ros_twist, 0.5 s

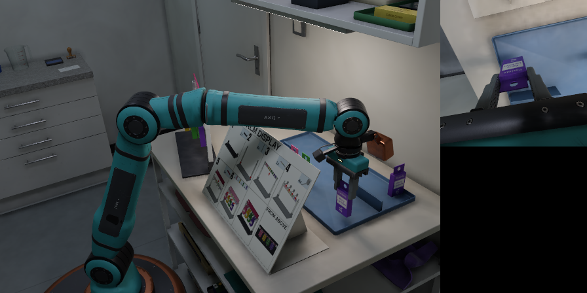R 624 -530 113, 0 0 -100, 11 99 0, 45. Base. Camera -151 -1142 809, 46 74 -49, 82 -56 -8

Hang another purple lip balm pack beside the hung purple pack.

twist: {linear: {x: 0.189, y: 0.054, z: 0.089}, angular: {x: 0.00, y: 0.01, z: -0.40}}
gripper: {position: 0.044}
cmd_vel: {linear: {x: 0.000, y: 0.000}, angular: {z: 0.000}}
